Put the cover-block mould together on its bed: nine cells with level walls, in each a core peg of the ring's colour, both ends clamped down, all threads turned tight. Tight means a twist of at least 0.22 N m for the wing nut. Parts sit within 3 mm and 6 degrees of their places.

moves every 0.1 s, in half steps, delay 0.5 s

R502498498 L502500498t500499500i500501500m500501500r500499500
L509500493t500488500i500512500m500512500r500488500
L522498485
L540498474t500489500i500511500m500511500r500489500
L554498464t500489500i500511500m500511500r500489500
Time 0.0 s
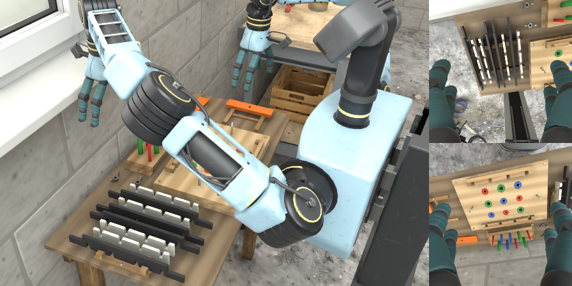C536 R531633507500600500448500415112t519434631i519566631m481566631r481434631e605584528 L446632461500600500552500585112t519566631i519434631m481434631r481566631e483592395

R501500496 L559500460t500489500i500511500m500511500r500489500
L552500465t500489500i500511500m500511500r500489500
R500500498 L536498477t500489500i500511500m500511500r500489500
Lt500489500i500511500m500511500r500489500
Lt500489500i500511500m500511500r500489500
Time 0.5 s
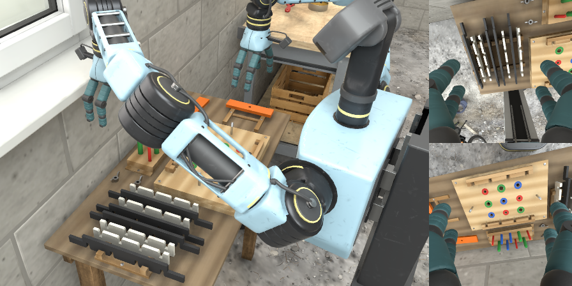C536 R532632507500600500448500415112t519434631i519566631m481566631r481434631e605584528 L451632458500600500552500585089t519552631i519447631m481447631r481553631e483590389

Lt500488500i500511500m500511500r500489500
L503500496t500488500i500512500m500512500r500488500
Lt500487500i500512500m500512500r500488500
Lt500487499i500513499m500513499r500487499
Lt500494499i500513499m500513499r500487499
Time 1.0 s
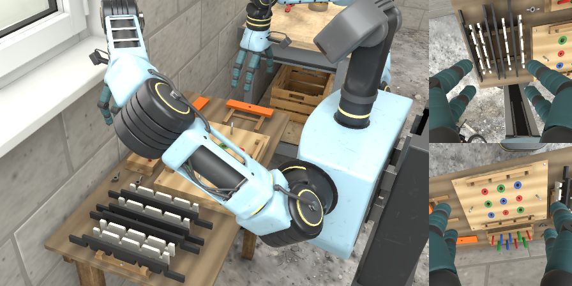C536 R531633507500600500448500415112t519434631i519566631m481566631r481434631e605584528 L458632454500600500552500585055t519535631i519463632m481463632r481537632e483588382

Lt500495500i500506500m500506500r500494500
Lt500498500i500505500m500505500r500495500
Lt500494498i500508497m500508497r500493497
Lt500498499i500504499m500504499r500496499 B500498501
Lt500501500i500501500m500501500r500499500 B502490505
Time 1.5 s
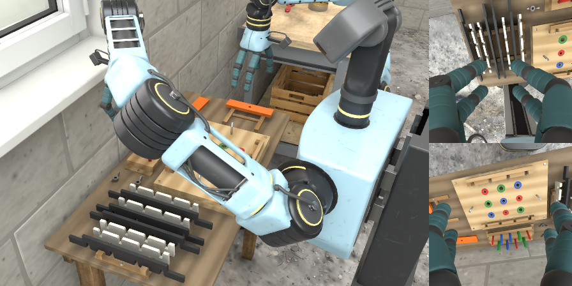C536 R531633507500600500448500415112t519434631i519566631m481566631r481434631e605584528 L458632453500600500552500585021t519517631i519480631m481480631r481520631e483588382

B505478510
Lt500502501 B508466516
B510456521
B512448525
L504498503 B514443527
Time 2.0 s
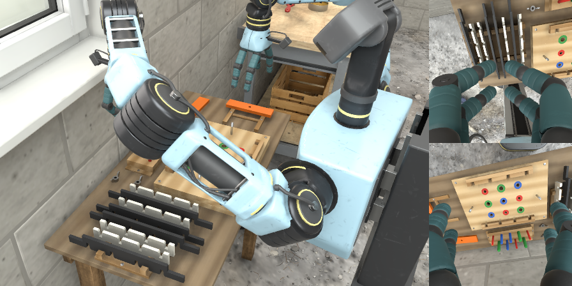C536 R531632507500600500448500414112t519434631i519566631m481566631r481434631e605584530 L458632453500600500552500586010t519513630i519487630m481487630r481513630e484588383

B514442528
B513444527
B512449525
B511457521
B508466516
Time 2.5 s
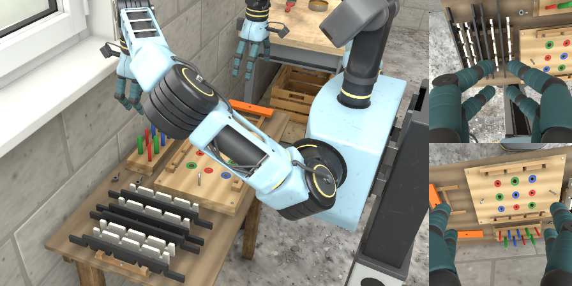C536 R532633528500600500455500411112t519434631i519566631m481566631r481434631e603584555 L464632468500600500545500589013t519515631i519486631m481486631r481515631e494588399

B505478511
B502490505
hold
hold
hold
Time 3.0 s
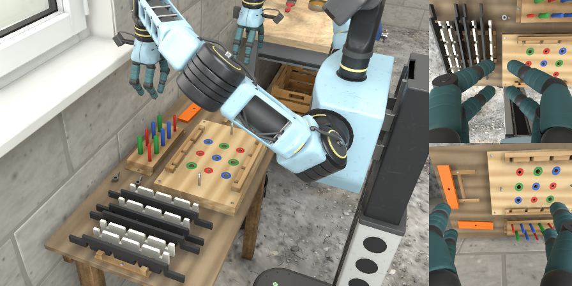C536 R530633550500600500463500407112t519434631i519566631m481566631r481434631e599583582 L467632484500600500537500593013t519515631i519486631m481486631r481515631e504588416

hold
hold
hold
hold
hold
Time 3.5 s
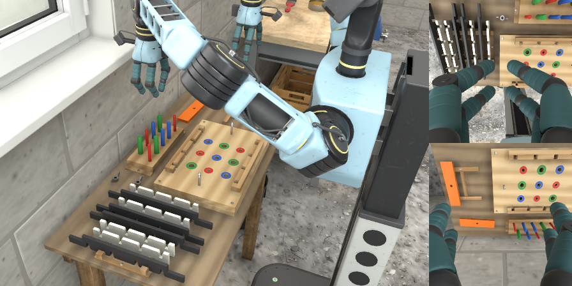C536 R530632550500600500464500407112t519434631i519566631m481566631r481434631e598584584 L467632484500600500536500593013t519515631i519486631m481486631r481515631e505588418

R502498498
R503498509500502502500
R502494527501504504500e516504504
R504490551501506506500e529506507
R509484576500508510500e545510509
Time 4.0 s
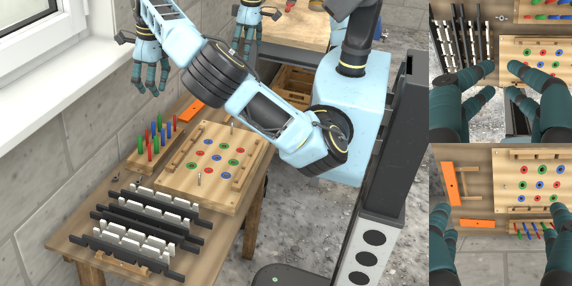C536 R530633550500600500464500407112t519434631i519566631m481566631r481434631e598584585 L468632484500600500536500593013t519515631i519486631m481486631r481515631e505588418

R515484597500510514500e559520513
R524484619500510516500e570530517
R534492633500510516500e576542520
R543502642497508518500e580556522
R549520641493504517500e577570524
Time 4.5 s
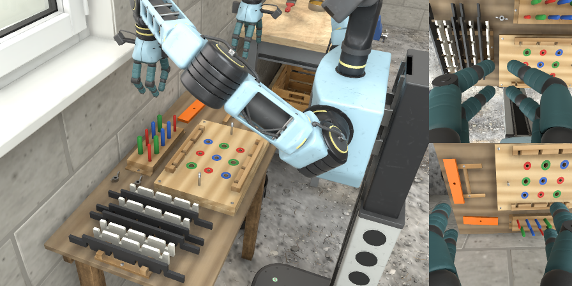C536 R530631558497600500461499408112t519434631i519566631m481566631r481434631e603585586 L467632484500600500536500593013t519515631i519486631m481486631r481515631e505588418

R552540633491498517500e569584525
R548564621490492515500e555598527
R536586598488482512500e534606529
R515602573489472508500e509612532
R493614543491460507500e485608532
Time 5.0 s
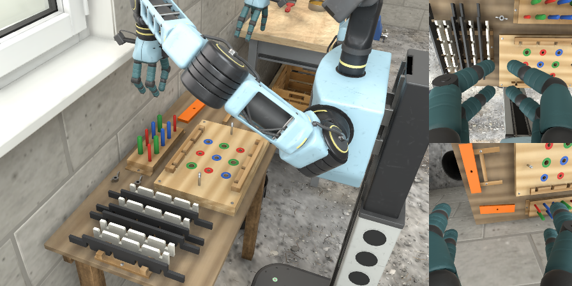C536 R536630585484599497456490411112t519434631i519566631m481566631r481434631e619595591 L468632484500600500536500593013t519515631i519486631m481486631r481515631e505588418

R471618516495450503500e463600533
R451612490500442502500e441594529
R435602472504434501500e421578526 Le499498504
R427588461510432500500e412560523
R422570456517430496500e404536518
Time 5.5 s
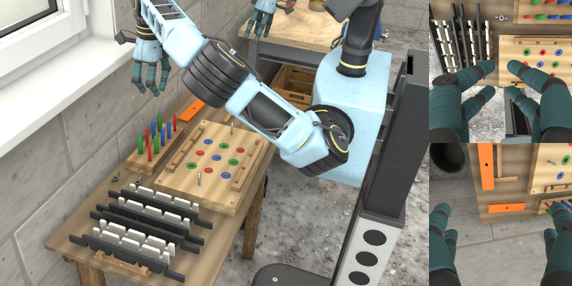C536 R542648606476596484470477407112t519434631i519566631m481566631r481434631e626617597 L468632485500600500536500593013t519515631i519486631m481486631r481515631e505588418

R426552454523430495500e405514512
R433536459527434494500e410500506
R442524467529440494500e419488502
R453514477529448492500e429482499
R462506484525458494500e440476497 Le499500504
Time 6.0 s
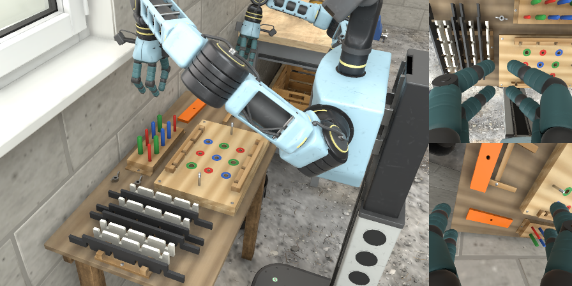C536 R529669601485596477515479403112t519434631i519566631m481566631r481434631e611633602 L467632485500600500536500593013t519515631i519486631m481486631r481515631e505588418

R471502492521466493500e455478493
R481498495517476496500e468480495
R488498496512486498500
hold
hold
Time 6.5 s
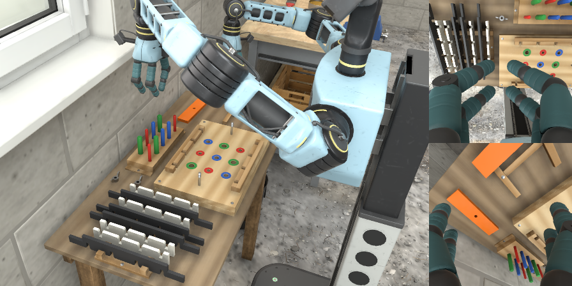C536 R517675596498600492553495416112t519434631i519566631m481566631r481434631e595631602 L467632485500600500536500593013t519515631i519486631m481486631r481515631e505587418

R502498498500498500500
hold
hold
L503502496
L505520493
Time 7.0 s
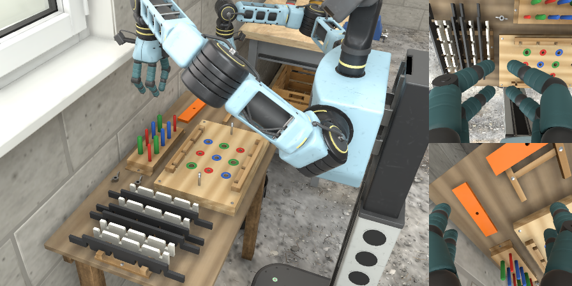C536 R515675595500600500562500422112t519434631i519566631m481566631r481434631e591628602 L468632485500600500536500593013t519515631i519486631m481486631r481515631e505587418

L506542487
L510572477
L512594472
L513608466
L515614466
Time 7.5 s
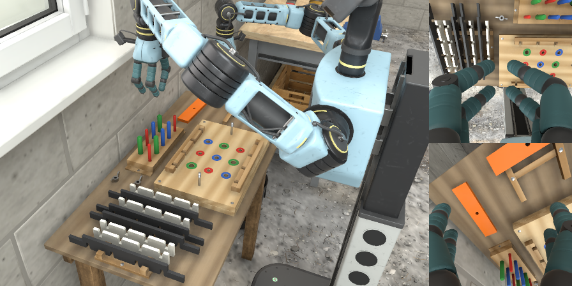C536 R515675595500600500563500422112t519434631i519566631m481566631r481434631e591628602 L468633484500600500536500593013t519515631i519486631m481486631r481515631e505588418

L517618466
L517618466e489534468
L518620464e488534472
L518618464e484546473
L517618466e482556473
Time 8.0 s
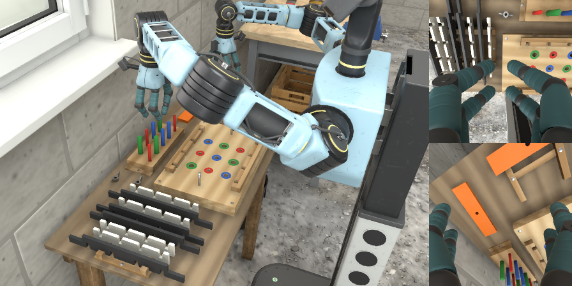C536 R515675595500600500563500422112t519434631i519566631m481566631r481434631e591628602 L470652479500600500536500593013t519515631i519486631m481486631r481515631e503593410

L515618468e480568473
L512614474e481570481
L509606481
L506586489
L505562495
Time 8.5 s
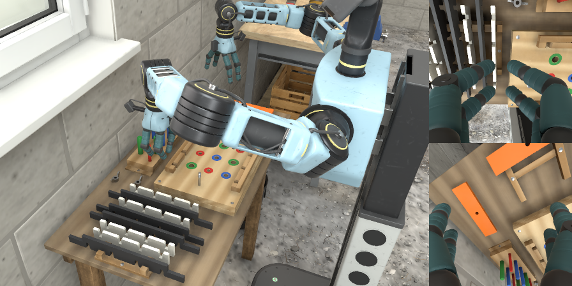C536 R515675595500600500563500422112t519434631i519566631m481566631r481434631e591628602 L473677472500600500536500593013t519515631i519486631m481486631r481515631e500602403

L503536496
L502516498
hold
hold
hold
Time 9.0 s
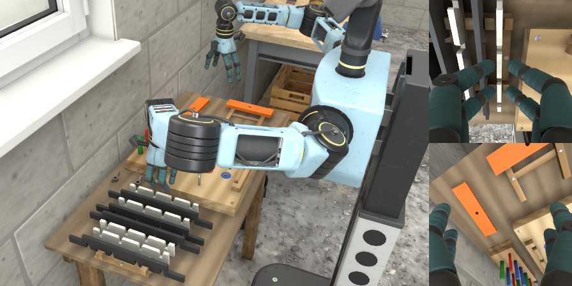C536 R515675595500600500563500422112t519434631i519566631m481566631r481434631e591628602 L474698469500600500536500593013t519515631i519486631m481486631r481515631e496613402

hold
hold
L502498498
L503498496
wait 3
L500512498
L498526498
L498536498e491534503
L498536498
L500526498
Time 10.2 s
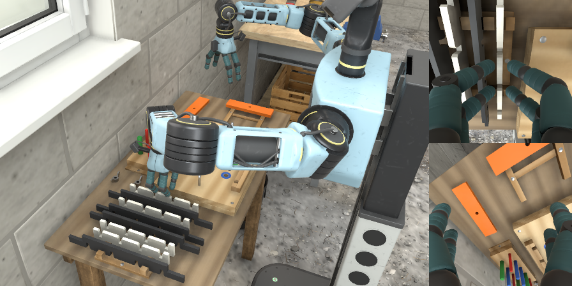C536 R515675595500600500563500422112t519434631i519566631m481566631r481434631e591628602 L474700469500600500536500593013t519515631i519486631m481486631r481515631e496614402

L500514498502500502500
hold
hold
hold
Lt500495500i500504500m500504500r500496500
